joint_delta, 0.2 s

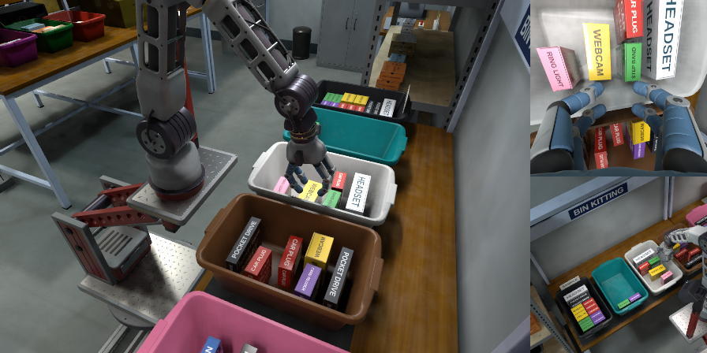R joints -1 6 130 6 31 -2, 689 21 170, 21 6 -98, 98 -4 21, 40, tips 18 -28 147, 18 28 146, -18 28 146, -18 -28 146. Torso joints 448. Base. Camera 836 -613 731, -31 70 -64, 92 40 0

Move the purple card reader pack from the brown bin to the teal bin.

R583530458503528418500t500501500i500499500m500500500r500500500 B500500500
